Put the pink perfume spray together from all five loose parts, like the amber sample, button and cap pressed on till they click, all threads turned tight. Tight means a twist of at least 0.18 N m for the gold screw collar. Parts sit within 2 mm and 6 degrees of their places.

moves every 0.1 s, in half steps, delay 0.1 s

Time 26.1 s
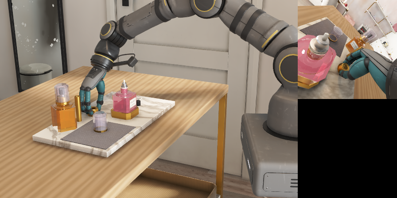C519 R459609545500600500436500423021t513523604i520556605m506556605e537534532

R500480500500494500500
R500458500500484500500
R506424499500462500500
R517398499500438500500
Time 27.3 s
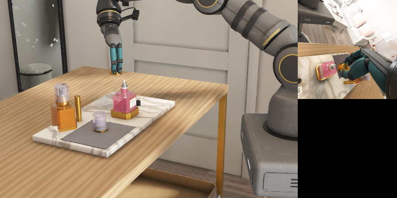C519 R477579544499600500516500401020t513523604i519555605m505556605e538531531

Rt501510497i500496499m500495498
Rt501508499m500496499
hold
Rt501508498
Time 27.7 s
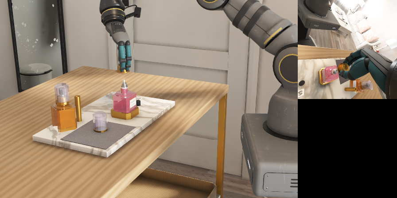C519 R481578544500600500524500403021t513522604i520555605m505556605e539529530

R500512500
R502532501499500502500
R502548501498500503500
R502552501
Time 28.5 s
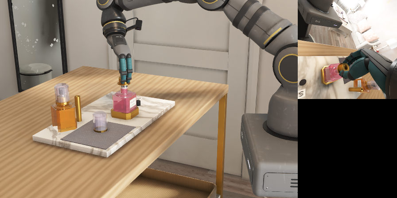C519 R481588544498600499524500403021t513522604i520555605m505556605e539530531

R500516500
R500514500
R500510500
hold
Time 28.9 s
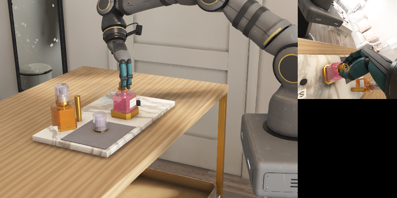C519 R481591544499600499524499403021t513522604i520555605m505556605e539531532

hold
hold
R500500500501512498500t501511497i499495499m500494498
R500500500499524497500t501512497
R498500499499538497500
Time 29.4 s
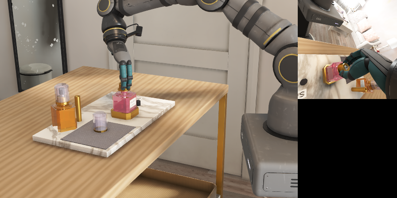C519 R481591544498600499523500403021t513522604i520555605m506556605e539531532

R498500499499548497500t502508498i499497499m500495498e521468489
R498500499501568498500
R498500499501590498500
R500500500500614500500m499496499
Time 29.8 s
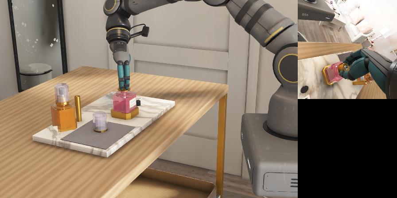C519 R481591544500600500494500400021t513522604i520555605m506556605e544524530

R500500500500632500500
R500500500500642500500
R500500500500646500500t501510498m500495499
R502500501500646500500t501511497i500496499m500495498
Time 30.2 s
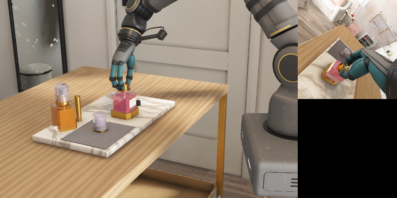C519 R481591543500600500438500421021t513522604i519555605m505556605e553514524

R502502501500644500500t501513497i500495499m500494498
R502502501500634500500
R502502501502624501500
R502500501502608501500t501511497
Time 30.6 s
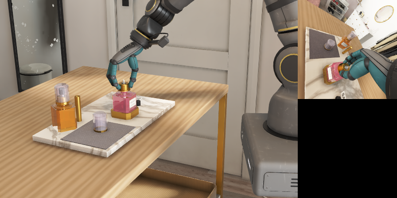C519 R481591543501600499401501488020t513523604i520555605m505556605e563505513

R500500500502594501500
R497502501502584501500
R497502501500584500500
R497502501501586498500
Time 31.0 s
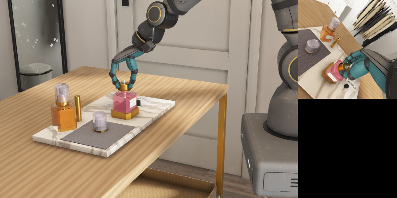C519 R481591543500600499409501542020t513524604i520556605m506557605e565503504

R499502502503600499500
R498500503504616498500
R498500503507632497500
R498498503505642496500
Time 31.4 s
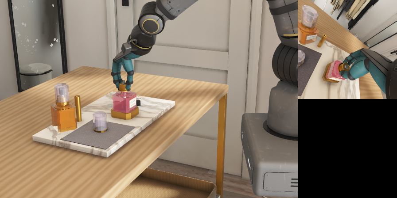C519 R481592543499600497442502581020t513524604i520556605m506557605e559506493

R499498502505646496500
R500500500504648498500
R499500497502648497500
R501502498501646498500
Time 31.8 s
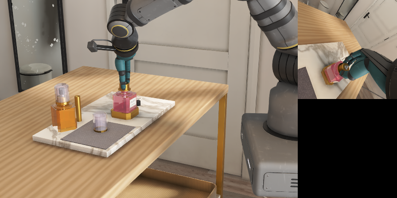C519 R481591544499600499525501597020t513523604i520555605m506556605e540521482

R501502498499630497500
R501502498499610497500t502510498
R500502500499576497500t501505499i499498499m500497499
R500502500499544497500t499500500i500501500m500501500
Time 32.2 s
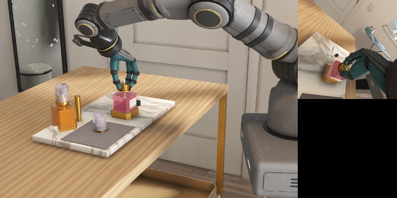C519 R481591544499600500578500563020t512523604i520555605m506556605e530531487

R500500500498504499500t500499500
R500500500500468500500t500499500i500502500m500502500
R502498501500428500500t500498500i500502500m500502500
R502498501500392500500t500496500i500504500m500504500e562434435
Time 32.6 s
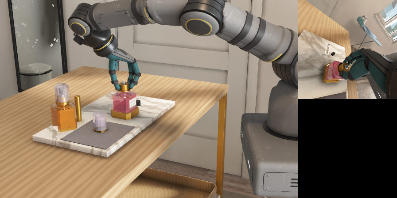C519 R481592544500600500585500552024t513521604i520557605m506558605e527534490

R502498501500368500500t500493500i500506500m500506500
R500498500500354500500t500495500
R500498500500350500500
R501500498500348500500
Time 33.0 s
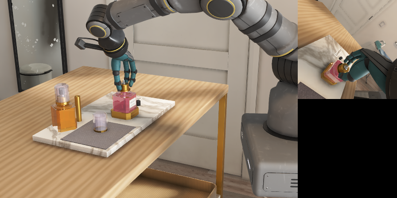C519 R481591544500600499539501592035t513515604i520563605m506563605e538523481

R501500498500348500500
R502502497500350500500
R499502497499364502500
R498500499501384503500
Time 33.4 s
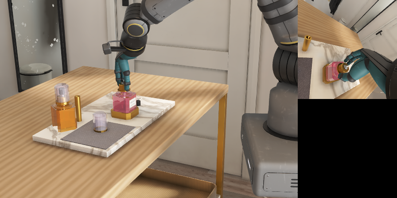C519 R481592544502600499451502587037t512515604i520564605m506564605e558507492

R499496502501402503500
R499494502502412504500
R500494504501416503500
R500492504501416503500
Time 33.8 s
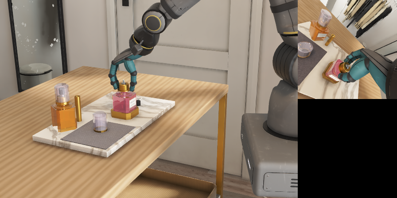C519 R481592543502600499416502554037t512515604i520564605m506564605e563504501

R498492503499416502500
R496494502498404503500
R494496501498386503500
R494496501496368502500
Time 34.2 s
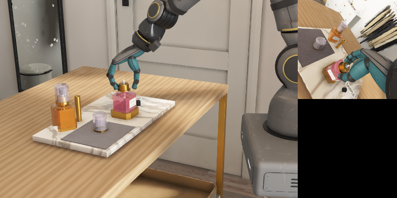C519 R481592544502600501401502511037t512515604i520564605m506564605e565504510

R496496500496356502500
R497498501496350502500
R499500502496350502500
R501500503497350501500
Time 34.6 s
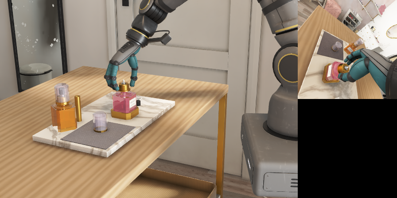C519 R481591543501600501419501441037t512515604i520564605m506564605e558510521

R502500504498350499500
R503500502498362499500
R503500502498384499500
R502500501498416499500
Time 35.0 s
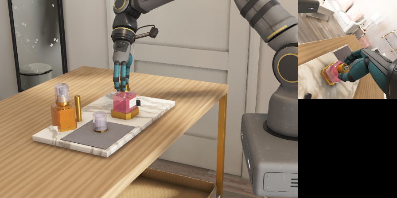C519 R481591543499600501487501401037t512515604i520564605m506564605e545523531

hold
R500500500499478497500
hold
hold
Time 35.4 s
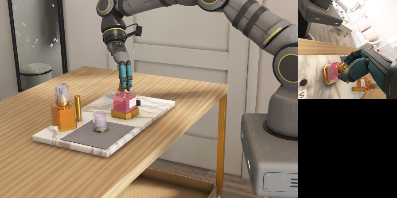C519 R481591544500600500523500403037t512515604i520564605m506564605e539531532

hold
R500500500500502500500t500503500i500498500m500497500
R500500500500504500500t500509500i500492500m500491500
R500500500500506500500t500512500i500489500m500488500
R500500500500510500500t500503500i500499500m500498499
